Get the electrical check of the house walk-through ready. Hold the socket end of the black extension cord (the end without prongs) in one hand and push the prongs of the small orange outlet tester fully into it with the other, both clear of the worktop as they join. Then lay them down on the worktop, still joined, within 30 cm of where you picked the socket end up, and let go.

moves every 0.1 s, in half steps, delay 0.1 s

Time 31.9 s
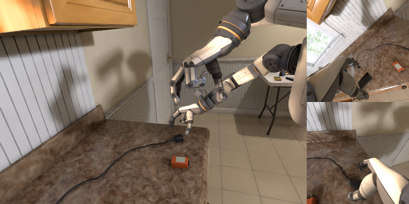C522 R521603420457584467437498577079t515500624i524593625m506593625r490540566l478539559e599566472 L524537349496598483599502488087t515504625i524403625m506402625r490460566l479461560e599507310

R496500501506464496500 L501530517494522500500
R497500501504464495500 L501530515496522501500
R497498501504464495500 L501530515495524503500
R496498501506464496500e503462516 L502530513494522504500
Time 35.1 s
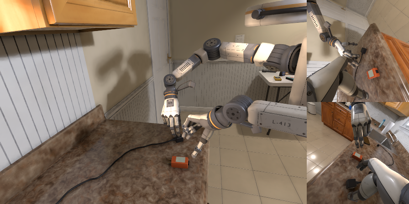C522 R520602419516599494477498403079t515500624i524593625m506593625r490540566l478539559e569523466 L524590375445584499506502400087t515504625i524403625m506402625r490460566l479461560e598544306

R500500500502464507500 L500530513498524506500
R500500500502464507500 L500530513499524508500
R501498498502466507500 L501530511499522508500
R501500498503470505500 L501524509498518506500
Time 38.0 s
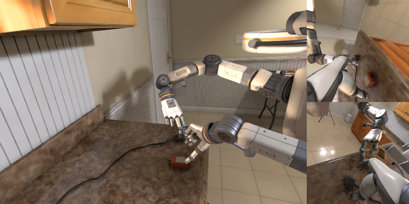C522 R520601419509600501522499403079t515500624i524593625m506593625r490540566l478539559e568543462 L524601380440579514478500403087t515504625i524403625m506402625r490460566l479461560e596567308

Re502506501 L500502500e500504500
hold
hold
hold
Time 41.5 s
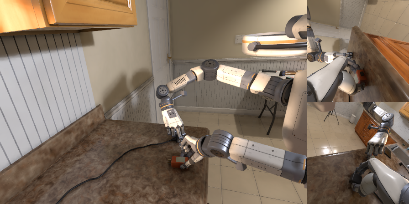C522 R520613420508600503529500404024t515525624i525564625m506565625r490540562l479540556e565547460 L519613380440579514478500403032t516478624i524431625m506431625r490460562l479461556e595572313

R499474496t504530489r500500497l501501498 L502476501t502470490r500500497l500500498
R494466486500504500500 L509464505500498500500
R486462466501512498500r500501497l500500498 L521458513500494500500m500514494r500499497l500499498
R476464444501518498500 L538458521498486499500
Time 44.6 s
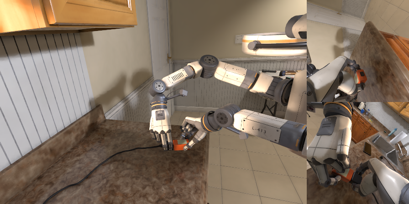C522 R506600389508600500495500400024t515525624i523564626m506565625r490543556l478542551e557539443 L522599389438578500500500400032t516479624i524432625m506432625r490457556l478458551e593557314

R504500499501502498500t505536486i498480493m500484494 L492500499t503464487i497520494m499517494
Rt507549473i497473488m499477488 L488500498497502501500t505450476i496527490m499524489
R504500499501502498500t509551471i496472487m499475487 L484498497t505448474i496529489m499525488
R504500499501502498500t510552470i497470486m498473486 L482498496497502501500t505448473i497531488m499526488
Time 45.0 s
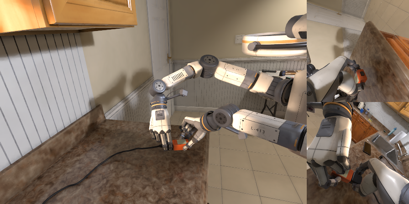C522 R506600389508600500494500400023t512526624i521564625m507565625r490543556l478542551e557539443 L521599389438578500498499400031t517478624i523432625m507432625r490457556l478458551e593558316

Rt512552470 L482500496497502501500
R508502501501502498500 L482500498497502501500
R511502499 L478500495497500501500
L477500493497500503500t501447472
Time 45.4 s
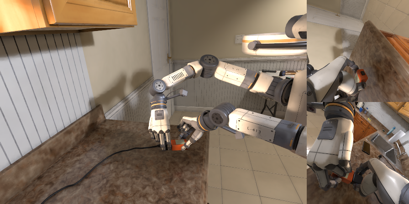C522 R505599389507600500492500400023t509527624i523563625m504565625r490543556l478542551e558539444 L519599390439579500496498400031t520478624i518432626m508433624r490457556l478458551e592559319

R511502499501500496500 L475500492497500503500
R513502500499502496500t514551471 L474498489497500503500t501447472i501530488
hold
hold
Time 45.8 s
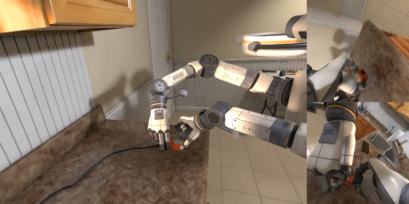C522 R505599389506600499490500401023t506527623i523562625m504566625r490543556l478542551e558538444 L518599390439579500495496400030t523478624i522432626m510433624r490457556l478458551e592559321

Li490528488
R513502498
R513502498501496496500t514550474i497473488m501474487l500500499 Lt497448474i488526489m493522490
R513502498501494496500t513545479i497476490m501476489 L494500492499498502500t496453479i490524491m493520492
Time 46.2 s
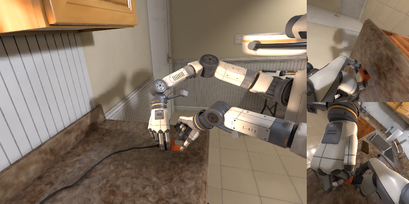C522 R505599389507600499489499401023t507526623i523562625m504565625r490543556l478542551e558539444 L517598390439579500495496400031t526479624i531433626m512434624r490457556l478458551e592559321

Rt513541482i498478491m501478490 L501500492501496503500t496458483i493523492m495518493
R512502502501494496500t513538485i500478492m501479491 L506500489503494503500t495462485i497523492m498517493
R510502501501492496500t512536486i500479492m500480491 L511500491506494502500t495464487m499516494
Rt510534487i498480493m499481492 L511500491506494502500t495465488i498522493
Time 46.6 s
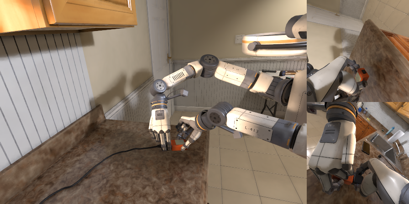C522 R506599388507600499492500400023t507527624i523563626m506566626r490543556l478542551e558539444 L519599390438579500497497400031t525477624i524431626m507433625r490457556l478458551e592559319

R504502501503496499500 L507502492t496466489i498521494m500516494e505492485
Rt507533488i498481493m498482492 Lt498466489i498520494m499515494e502492494
Rm499483493 L501500498i497518494m499515494
Rt505532489 Lt500466489i498518494
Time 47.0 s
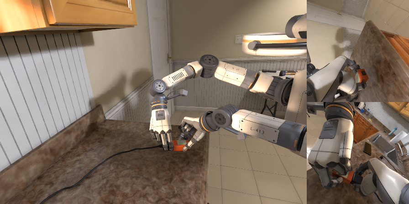C522 R506600388508600500495501400024t511526624i524564626m507565626r490543556l478542551e557539443 L521599389438578500499500400032t520479625i524432626m506432625r490457556l478458551e593558315

Lt500467489
hold
L501500496
L505500497
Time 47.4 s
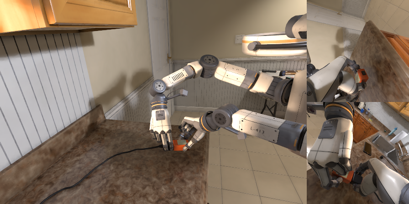C522 R506600388509600500495501400024t511526624i525563626m507565626r490543556l478542551e557539443 L521599389438578500499500400032t520479625i524432626m507432625r490457556l478458551e593558315

Rt504532489i497482494m499484493 L508500496
L509500497
hold
R500500500i497485494 Lt502467489
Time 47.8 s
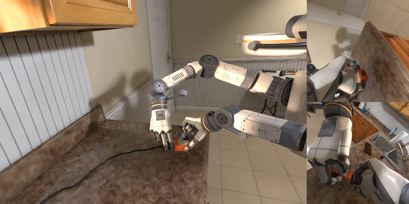C522 R507600389509600500495501400023t508525624i525562626m507565626r490543556l478542551e557539443 L522599388438578500500500400032t520479625i524432626m507432625r490457556l478458551e593557314

hold
hold
hold
L504500501
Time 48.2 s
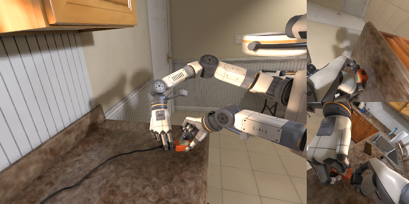C522 R506600389509600500495501400023t507525624i525561626m507565626r490543556l478542551e557539443 L522599389438578500500500400032t521479625i524432626m507433625r490457556l478458551e593557314

L510500501
R500500500 L517500499
R501504503498504499500t509532489 L523504501501502498500
R502510507498512499500 L527510502501504498500
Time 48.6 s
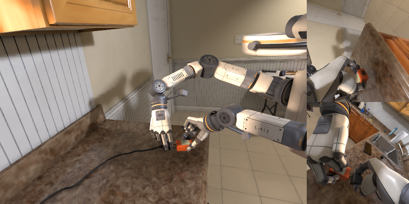C522 R506600389509600500495501400023t507525624i525561626m507565626r490543556l478542551e557539443 L525599389438578500500500400032t521479625i524432626m507433625r490457556l478458551e594556313

R501518515498522499500 L527520507499512497500e501528492
R502526520498528499500 L523530507497518495500
R504532520496530499500 L519536506497520495500
R505534518496530499500 L515536507497520495500
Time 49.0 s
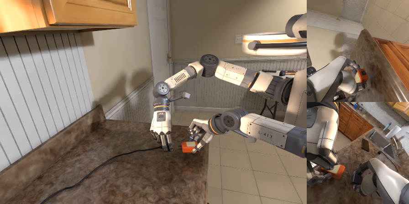C522 R507605392509600497478499403023t508525624i525562626m507565626r490543556l478542551e561540451 L531604390440580505490499401032t521479625i524432626m507433625r490457556l478458551e595563311

R502532513496522499500e512520527 L509534505497514495500
R501530509498512499500e505520516 L503528503
R501526504500506500500e500514506 L500522500
R500518500 L500516500
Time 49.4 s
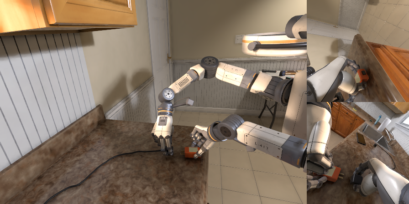C522 R508611394509599493464497407023t508525624i525562626m507565626r490543556l478542551e562543454 L532610391443582509481498402032t522479625i524432626m507433625r490457556l478458551e594567312

R500510500 L502510501500502500500
hold
R500502500
hold
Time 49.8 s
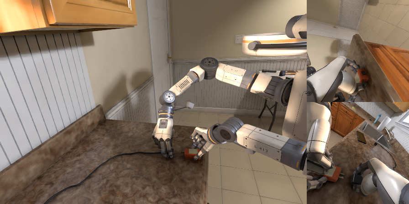C522 R508613394509599494464497407023t508525624i525562626m507565626r490543556l478542551e562544454 L532612391443581510481498402032t521479625i524432626m507433625r490457556l478458551e594568312

hold
Rt506525493i498489497m498488495 Lt501475493i498514496m500511495
R499500502t502509499i499496499m499496499 Lt500491499i499505499m500504499
Rt500499500i500501500m500501500 L500502500t500501500i500499500m500499500
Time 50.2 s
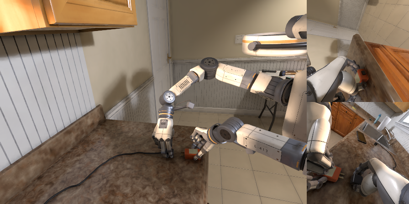C522 R508613394509599494464497407024t508525624i525562626m507565626r490543556l478542551e562544454 L532612391443581509481498402032t521479625i524432626m507433625r490457556l478458551e594568312

R498500499t500497500i500503500m501503500 Lt500503500i500497500m500497500
R498502499500498500500t500496500i500505500m501505500 Lt500504500i500495500m500495500
R496502501502492501500t504486499i500518499m500515499r500498504l500499503 L501502498t497513499i500483499m500484500r500502504l501502503
R493500502504480501500t506490500i499515499m499512499r500499503 L503502499503498503500t496509499i500487499m499487500l500501503
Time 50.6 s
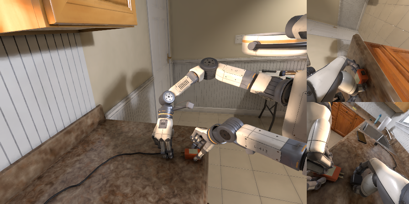C522 R507614395509599495466498406039t509518624i525570626m508573626r490542557l478541551e561544454 L533612391443582509481498402047t520486625i524424626m507425625r490458557l478459552e594568312

R491498501506472502500t505495500i499509499m499507499r500498507l501498506 L507502498504496506500t496505500r500502507l500502505
R493500502504476501500t503501500i499502500r500500504l501499503 L507502498504496506500t497499500i500499500r500500504l500501503
R497500501501486503500t502502500r500500504 L506500500503498505500r500500502
Rr500500502l500500502 Li500501500r500500502l501500502
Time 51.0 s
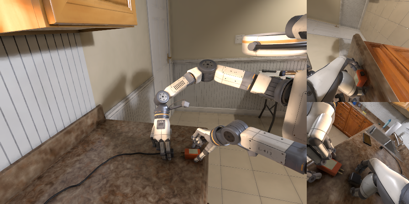C522 R506613395509600498481500402052t514513624i524580625m507580625r490541563l478540556e559545450 L534613391440579510483500401060t516491624i524416625m506417625r490459563l478460556e595568310

R500500500500498500500r500500502
Rr500500502 Lt499500500r500500502
Rl500500502 Lr500500502l500500502
Rr500499501
R500500500500494500500l501500501
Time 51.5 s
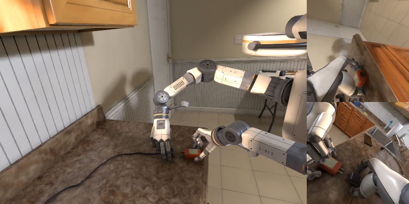C522 R506613395508600499483500401051t515514624i524580625m507580625r490541565l478539558e558545450 L534613391439579510483500401059t515490624i523417625m506416625r490459565l479461559e596568309

R501502498500488500500
R501502498500486500500
R501500498500486500500
R500500500
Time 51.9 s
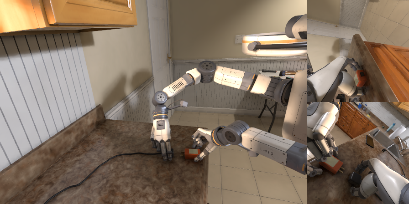C522 R506614395508600499490500401051t515514624i524580625m507580625r490540566l479539559e557546448 L534613391439579510483500401059t515490624i523417625m506416625r490459566l478461560e596568309

hold
hold
Rt500505500i500495500m499495500 Lt500495500i500505500m500505500
hold
Rt500505500i500495500m500495500 Lt500495500i500505500m500505500
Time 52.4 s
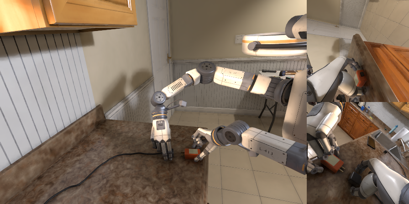C522 R506614395508600500494500400049t515515624i524579625m507579625r490540566l479539559e557547447 L534613391439579510483500401057t515489624i523418625m506418625r490459566l478461560e596568309

Rt500504500i500495500m500495500 Lt500496500i500505500m500505500
Rt500504500i500495500m500495500 Lt500496500i500505500m500505500
Ri500495500m500495500 Lt500496500i500504500m500505500
Rt500504500i500495500m500495500 Lt500496500i500504500m500505500
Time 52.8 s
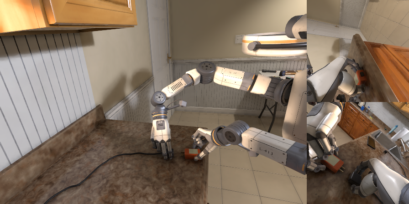C522 R506614395508600500493500400035t515522624i524571625m506571625r490540566l479539559e557547447 L534613391439579510483500401042t515483624i523426625m506425625r490459566l478461560e596568309

Rt500504500i500495500m500495500 Lt500496500i500504500m500505500
Rt500504500i500495500m500495500 Lt500496500i500504500m500505500
Rt500499500i500499500m500495500 Lt500501500i500504500m501500500
Rt501510498i499496499m500496499r500500499l500500499 Lt501489498i500504499m500504498r500500499l501500499
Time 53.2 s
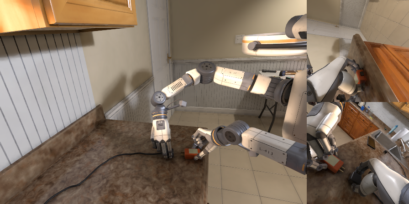C522 R506614395508600500493500400028t515524625i524566626m506566626r490540566l479539559e557547447 L534613391439579510483500401036t515480625i524429625m506430626r490459566l478461560e596568309

Rt502522494i499491497m500492496r500500497l500500497 Lt502477495i499508498m500509497r500500497l501500497
Rt503532489i498486495m499488494 Lt503468490i498512496m499513495
R500498500t503529490r500500497l501500497 L500498500t502471491i498513496m499514495r500500497l501500497
R500494500t503529489i498485495m499486494r500500497 L501494498t502471491i499515496m499516495r500500497l500500498
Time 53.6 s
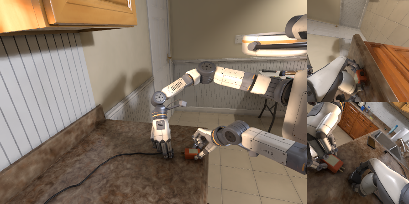C522 R506614395508600500493500400025t515526624i524565625m506565625r490540563l479540557e557547447 L534613391439579510483500401033t515478624i523430625m506430625r490459563l479461557e596568309

R500482500l501501498 L501482498i499516496l500500498
R503470499t503529490r500500497l500500498 L503470499r500500497l500500498
R509456499500506500500 L509456499e500466494
R517448499500512500500r500501497l500500498 L515448499t502470490i498515496m500515494r500499497l500499498
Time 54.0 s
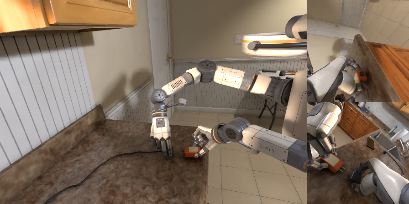C522 R506609395508600500493500400024t515526624i524565625m506565625r490540560l479540554e558544449 L534608391439579510483500401032t515478624i524430625m506431625r490460560l479460554e596564308

R520452498500514500500 L518452497
R518468497500512500500 L516464497
R509484497500508500500r500501499l500501499 L505480497r499499498l500499498
R504494499 L497492501
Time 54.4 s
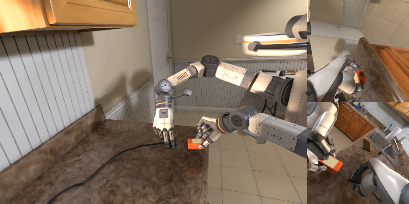C522 R510601394508600499484500401024t515526624i524565625m506565625r490541558l479540552e562540453 L537599390439579510483500401032t515478624i523430625m506431625r490459558l478459553e596560306

L493498502
Rr499501499l500501499 L495500503
hold
hold
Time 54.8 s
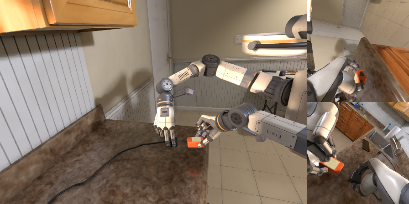C522 R510600394508600499483500401024t515526624i524565625m506565625r490542557l478542551e563540453 L537598390439579511483500401032t515478624i523430625m506431625r490458556l478459551e596560307

hold
L496500499
L492500499500502500500
L485502500501506503500
L480502498501506503500
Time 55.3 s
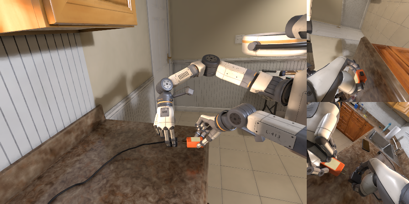C522 R510600394508600499483500401024t515526624i524565625m506565625r490542556l478542551e563540453 L535598390439579511482500402032t515478624i523430625m506431625r490458556l478459551e596561307

L477502499501504503500
L479500501499504502500
L480500504
L480500504
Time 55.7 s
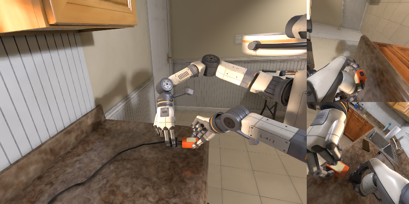C522 R510600394508600499483500401024t515526624i524565625m506565625r490542556l478542551e563540453 L531599390439578513478500402032t515478624i523430625m506431625r490458556l478459551e595563310

L480500504
L480498502
L487500502
L489500501t500471490r500499500
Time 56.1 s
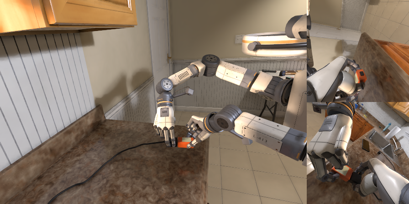C522 R510600394508600499483500401024t514526624i524565625m506565625r490542556l478542551e563540453 L527599391439578514478500402032t516477624i523430625m506431625r490458556l478459551e594564313

hold
hold
hold
R505500497501500498500t507542481i497479492m499479490r500501500 L490500499t502458482i498522493m499521491
R505500497501502498500t509549473i496474489m499475487 L485500500497500501500t504450475i497527490m499526488
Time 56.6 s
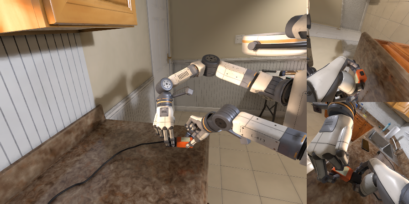C522 R510600394507600499482500402024t513526624i523565625m506565625r490542556l478542551e563540453 L526599392439578514478500402032t516477624i523430625m506431625r490457556l478459551e593564314

R507500498501504498500t510551471i496472488m500473486 L485500501497502503500t504449473i497529489m499527487
R509500499501504498500 L485498501
L483498501497502501500t503449473e494492517
R509504499499502497500t515552470i494475489 L479500500497502501500e494488519
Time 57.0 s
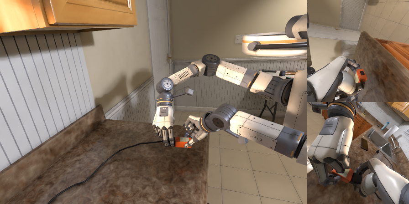C522 R509600394507600499479500402023t509526624i526563625m506565625r490543556l478542551e563540454 L525599392439578513477498403031t517477624i526430625m505431625r490457556l478459551e593564316

R511504499499504497500 L477500499497502503500e494488519
R513502498501502496500 L477500499e494490517
R514502496501502496500t519552470 L475498498497500503500e496494520
Rt516551471 L474498496496500505500t503449472
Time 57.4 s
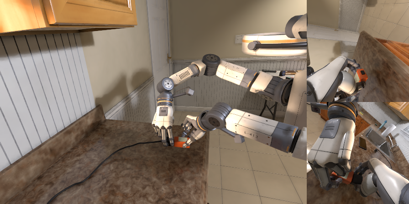C522 R508600395506600498476500403022t506527623i526562625m505565625r490543556l478542551e564540454 L523599393440579513475497403031t520477624i526430625m504432625r490457556l478459551e592561319

L478498495499500504500
hold
L483500493
hold
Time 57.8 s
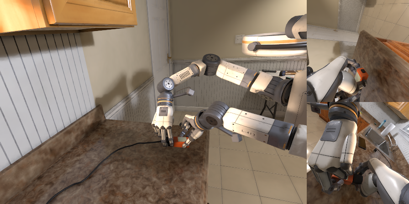C522 R508600394506600498474500403022t504528623i526562625m505567626r490543556l478542551e564539454 L522599393440579513474495404030t526475623i527428626m503433625r490457556l478459551e591561322

R515504499500498494500 L485500493499498504500
R515504499500502494500 L483500493494500504500
R515502499501504496500 L479500493492500506500
R517502499501504496500 L477500495492500506500
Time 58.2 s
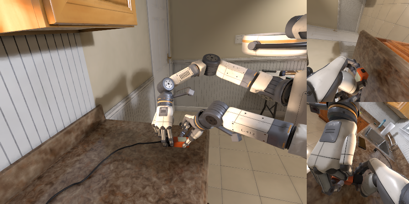C522 R508600394506600498473500404021t503528622i526562625m505567626r490543556l478542551e564539454 L521599394440579512473494404030t527475623i527428626m503433625r490457556l478459551e591560322

R517504499499504496500 L477500493492500504500
Rt519549473r500500499
R517506499502498494500
hold
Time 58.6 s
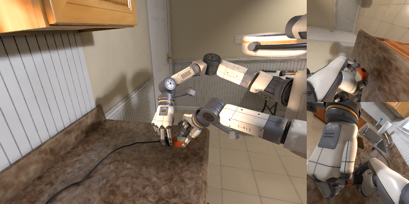C522 R508599394505600497468498405021t501529622i526561625m505567626r490543556l478542551e565539456 L520599394439579509472489405029t529475623i527427626m503434624r490457556l478459551e591560325

hold
R517506499502494494500t520546476i494478490m500472486 L492500487503496503500t494453477i494530490m502522490
R517506499502492494500t518541481i495481492m500475488 L503500484508496502500t493459482i494527492m502519492
R515504499501490496500t518537485i497482493m500477490 L514502482510494501500t492462485i495525493m501518493
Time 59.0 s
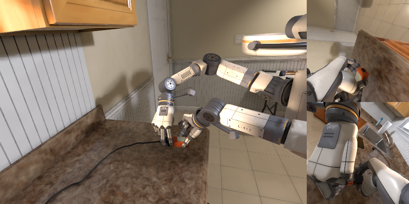C522 R508599394506600497469499405021t500529622i524562625m505567626r490543556l478542551e565539455 L521598394439579510472491404029t529474623i526427626m504434624r490457556l478459551e591560324

R510502501501490496500t517535487i499482493m501479491 L522502484511494499500t492465486i496523493m500518492
R506502502501492498500t515533488i497483494m501480492 L521502488508494501500t494466487i497521494m501518492
R501502503502494501500t511532488m499481492 L517500493506494500500t497467488i497519495m501517493
R499502502502496501500t508532488i496483494m499483493 L512500495t500467488i498518495
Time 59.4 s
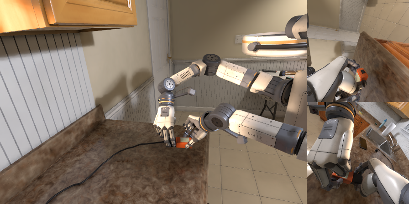C522 R511600394508600498476500403023t507527623i525564626m506566626r490543556l478542551e564540455 L525599392438577514476498403031t522476624i524429626m505432626r490457556l478459551e593561315

Rt506531488m499484493 Lt502467488i498516496
Rt504531489i497483494 Lt503467488
Rt504530489i497484494 Lt503468489m501517493
R495500503499500502500t503530489 L504500499t504468489i498515496
R494504504m500485494 L504504499
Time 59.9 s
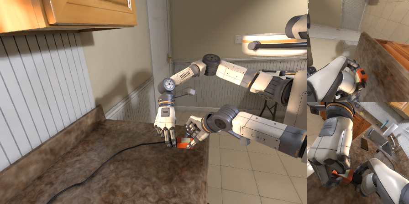C522 R511600394509600498477501403024t508527623i525565626m506566626r490543556l478542551e564539454 L526599391438577514477499403032t521477624i525429626m505432626r490457556l478459551e593562314

R492510504 L502510501
R490526505t502529490i497484495 L496526501t505468488
R489540507 L491542503
R489548507t501528490 L489548503
